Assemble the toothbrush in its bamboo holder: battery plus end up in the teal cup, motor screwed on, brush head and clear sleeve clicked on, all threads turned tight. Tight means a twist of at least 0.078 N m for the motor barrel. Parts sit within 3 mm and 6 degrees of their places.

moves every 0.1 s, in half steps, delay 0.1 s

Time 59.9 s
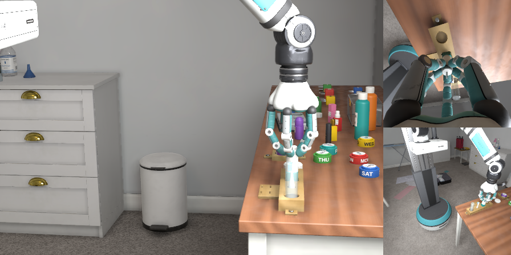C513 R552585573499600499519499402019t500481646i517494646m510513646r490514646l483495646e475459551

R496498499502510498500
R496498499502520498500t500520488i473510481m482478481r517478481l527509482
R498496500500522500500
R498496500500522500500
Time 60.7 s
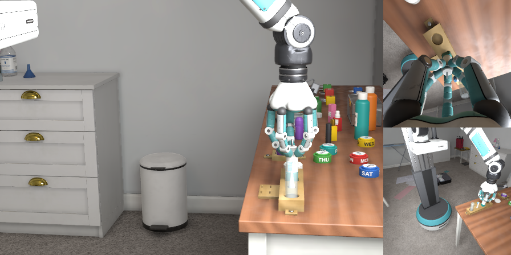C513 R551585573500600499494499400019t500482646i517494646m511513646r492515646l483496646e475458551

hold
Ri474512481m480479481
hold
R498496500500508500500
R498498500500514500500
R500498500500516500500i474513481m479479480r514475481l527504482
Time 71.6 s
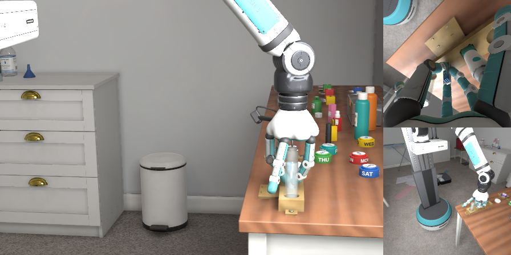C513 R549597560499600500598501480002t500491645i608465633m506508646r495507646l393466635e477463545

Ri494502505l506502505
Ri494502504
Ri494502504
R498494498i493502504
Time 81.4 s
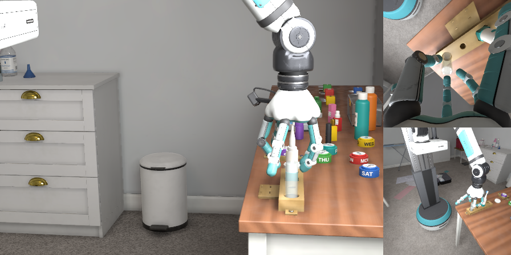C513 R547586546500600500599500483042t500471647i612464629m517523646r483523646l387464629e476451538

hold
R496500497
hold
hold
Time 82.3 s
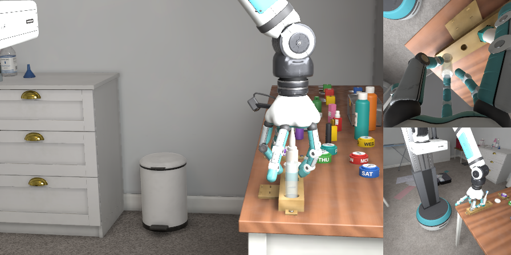C513 R547587546500600500599500483034t500476647i612464629m515521646r485520647l387463629e476451538

Rt500506500m498496500r503496500
Rt500506500m497496500r503496500
Rt500506500m497496500r503496500
Rt500501499m497496500r500500499
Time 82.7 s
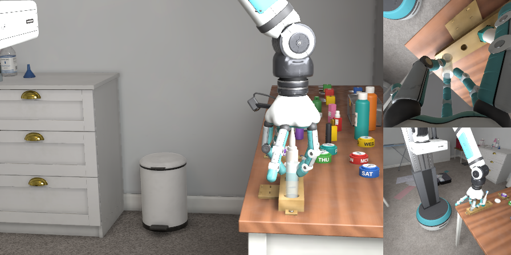C513 R547587546500600500599500483023t500482648i612464629m512517647r488517647l387463629e476451538

Rt500506496m497497497r503496497
Rt500515491i495501504m493490493r508489493l504501504
Rt500522487i494502505m490486490r512484490l506502505
Rt500517490i494502505m492489492r510487492l506502505
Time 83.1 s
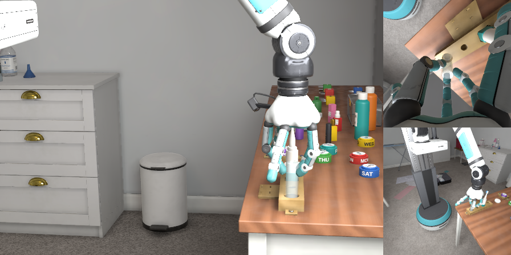C513 R547588546500600500599500483021t500484646i609465632m512516646r488516646l390464632e476451538

Rt500516491i494502505l506502505
Ri494502505m491488492l506502505
Ri494502504l506502505
Rt500517490i494502504r510487491l506502504
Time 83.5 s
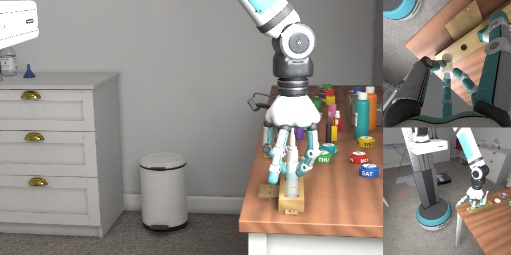C513 R547587546500600500599500483021t500484646i602467638m512516646r489516646l397467638e476451538

R498496500i494502504m490487492r510486491l506502504
R498490500t500518489i493502504m490487491
R498482498i493502504m489486491r511486490l505502503
R498466498i493502504
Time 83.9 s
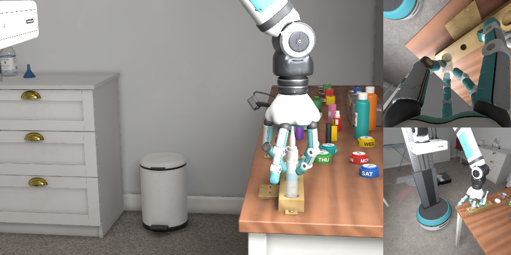C513 R547586546500600500599500483020t500484646i595469642m512516646r489515646l403469642e475450538

R498450498i495502503r512485490l503501502
R498430500t500519488m489485490l503501501
R498414500t500520488i498501501
R498402498
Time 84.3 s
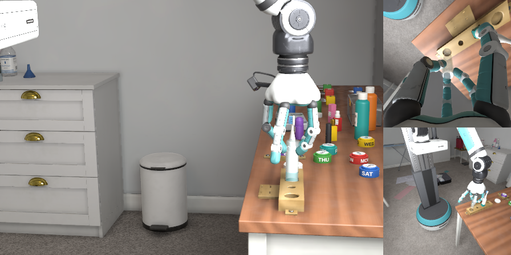C513 R547571547500600500599500483020t500484646i590471645m512516646r489515646l408470644e472440537

R498400498t500520487m488485489r512484489l503501501
R498402500t500521486m487484488r513483488
R500406508
R505424536
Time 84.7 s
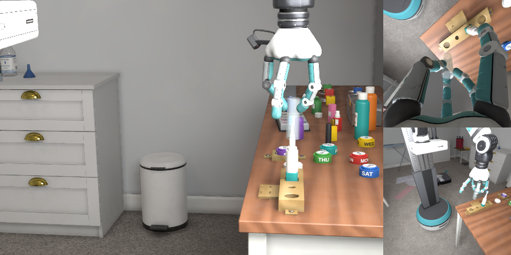C513 R547550547500600500599500483020t500485646i589471645m512516646r489515646l410471644e465427537

R510446565
R512472584
R515492589
R512508576
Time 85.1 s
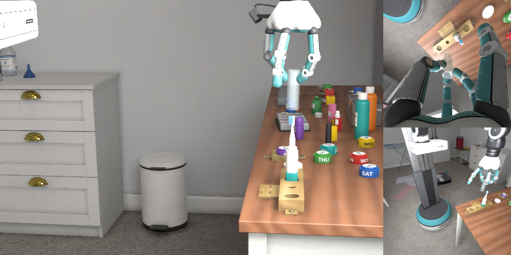C513 R550543565500600500599500483020t500485646i589471645m512516646r489515646l410471645e464429545

R508514555
R504516531502500498500
R502516513r514484487
R500508502
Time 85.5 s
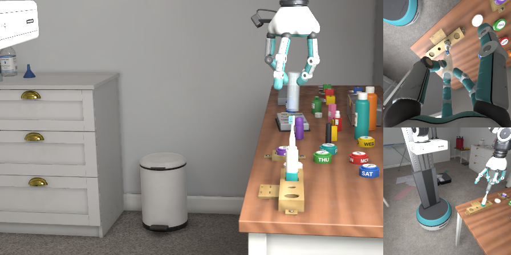C513 R552547573500600500598500483020t500485646i589471645m512516646r489515646l410471645e466433549

R498504500
hold
hold
hold
R496500497
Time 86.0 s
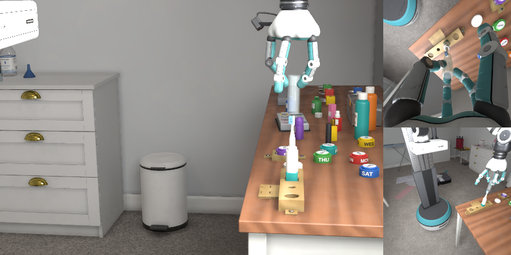C513 R552548573500600500599500483020t500485646i589471645m512516646r489515646l410471645e466434549

R495504495
R495510495
R495514495
R496526497
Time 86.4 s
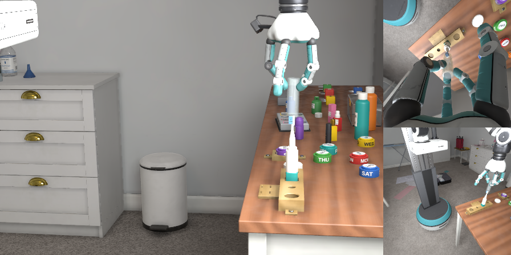C513 R551550573500600500599500483020t500485646i589471645m512516646r489515646l410471645e467435549

R498538498
R498544498
R496546497
R498542498
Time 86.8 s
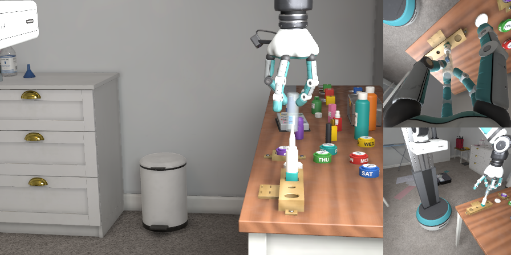C513 R551560573500600500599500483020t500485646i589471645m512516646r489515646l410471645e469440549

R498536500
R498526500t500520488m487483488r514484488
R498516498
R496508497
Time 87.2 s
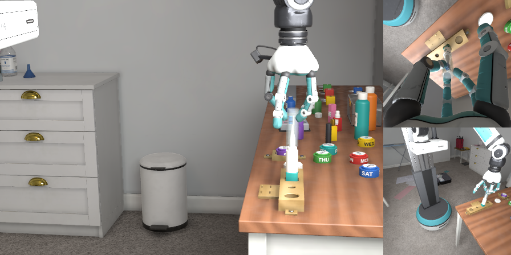C513 R551567573500600500599500483020t500484646i589471645m512516646r489515646l410471645e471444550

R496504497
hold
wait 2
R498500498
R498504498
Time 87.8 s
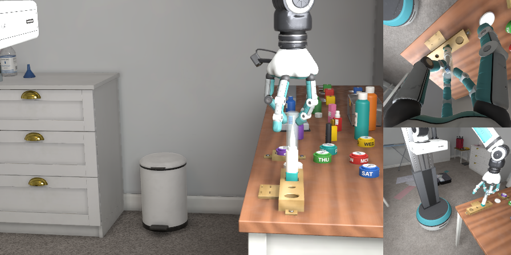C513 R551568573500600500599500483020t500484646i589471645m512516646r489515646l410471645e471445550

R498508498
R496510497
R496514497t500520487m486484488r514485488
R496520497
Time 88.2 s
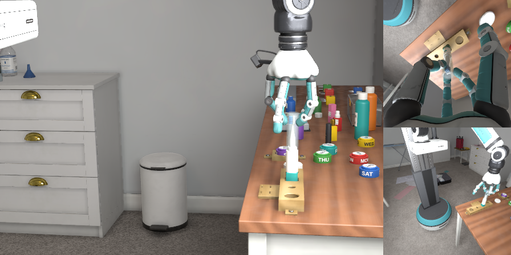C513 R551568573500600501599500483020t500484646i589471645m512516646r489515646l410471645e472446550

R496522497
R495522497t500522486m488484489r511483489
hold
hold
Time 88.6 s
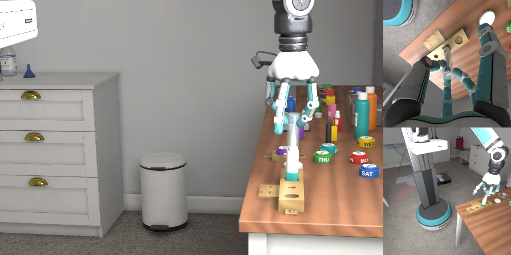C513 R552569573501600501599499483019t500485646i589471645m512515645r489515645l410471645e472446550

R495516497
R495510497
R495502497
R495494497
R495490497
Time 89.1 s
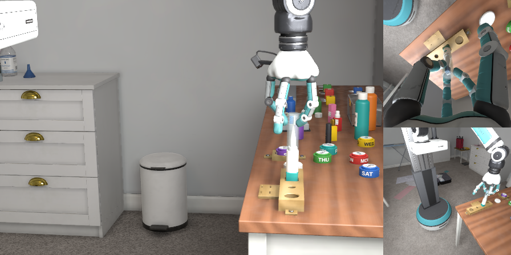C513 R551568573500600500599500483020t500484646i589471645m512516646r489515646l410471645e471446550

R496488497
R496488499
R496492499
hold
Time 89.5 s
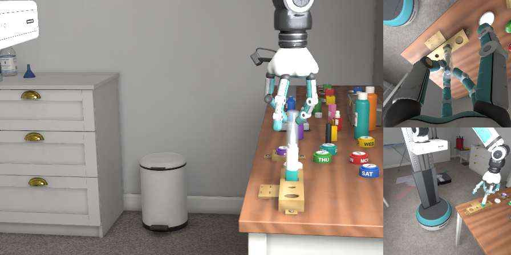C513 R551567573500600500599500483020t500484646i589471645m512516646r489515646l410471645e471444550

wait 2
R498500498
hold
R496502497
R496504497
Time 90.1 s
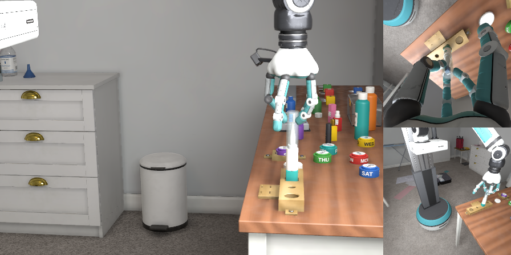C513 R551567573500600500599500483020t500484646i589471645m512516646r489515646l410471645e471445550

R498504498
R498502498
Rr513484488
hold
hold
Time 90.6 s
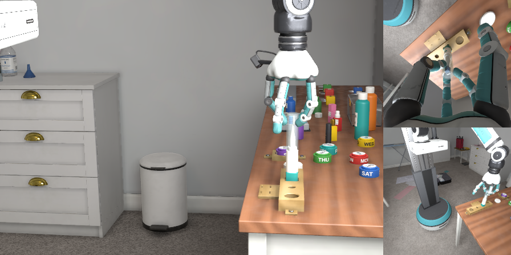C513 R551568573500600500598500483020t500484646i589471645m512516646r489515646l410471645e471445550

hold
Rt500517490m491488493r510488492
R498500498500498500500t500506497m497496498r504496498
Rt500499500m500501500r499500500
R496500499500498500500
R496500499500496500500m500501500r500501500
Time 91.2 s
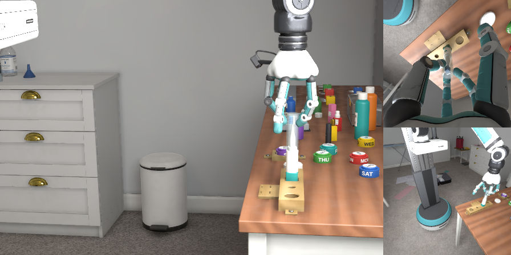C513 R551568573500600500599500484023t500482647i589471645m513517646r488516646l410471645e471445550

R498498498t500500499m501501500r500501500
R498494498t500498500m502502500r499503500
R498488498t500491500i508497496m505506500r496506500l492497496
R498480498t500487500i513496492m506509500r494509500l487496493
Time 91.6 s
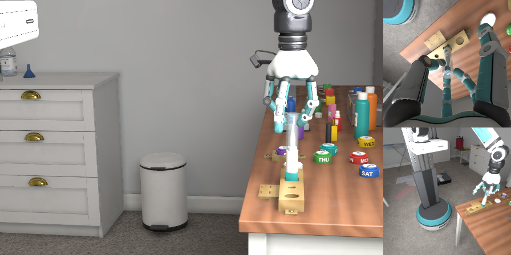C513 R551568573500600500599500485029t500479646i591471645m514519646r486518646l409471644e471445550

R498470498t500487500i515495491m507510500r493510500l487496492
R498456500t500488500i513496491m507510500r493510500l487496491
R498442500t500489500i511496491m507510500r493510500l489496491
R498426500500502500500t500489500i507498493m507510500r493510500l491497493
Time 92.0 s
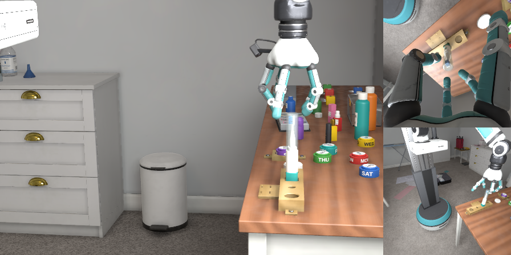C513 R551559573500600500599500485058t500463646i607465634m523531646r478530646l393465634e469439549

R498418498500504500500t500489500i505498495m507510500r493510500
R498426498500504500500t500490500i503499497m506509500r494509500l497499498
R500440498m504505500r496505500
R500458498m501502500
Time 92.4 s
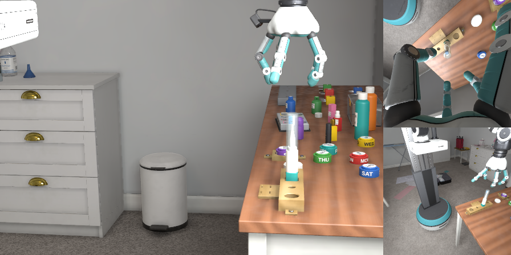C513 R551543573500600500599500483083t500451646i612464630m530541646r471540646l388464630e465431548

R498474498
R496486497i501500500l498499498
R498492500500502500500
hold
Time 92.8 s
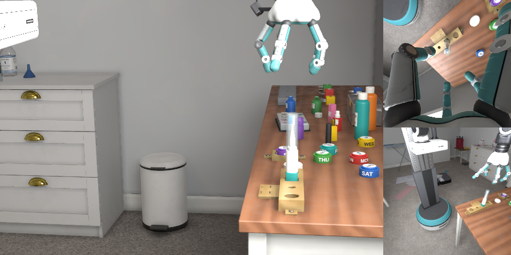C513 R551540573500600500599500483085t500450646i613463629m530541646r470540646l388464630e464430548

hold
hold
hold
hold
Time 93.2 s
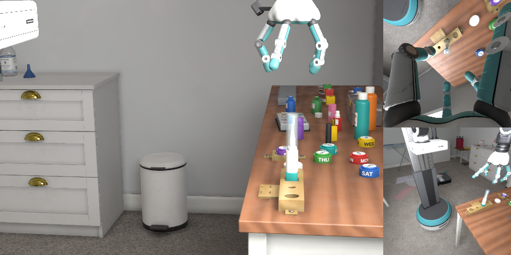C513 R551540573500600500598500482085t500450646i613464629m530541646r470540646l387463629e464430548

hold
hold
hold
hold
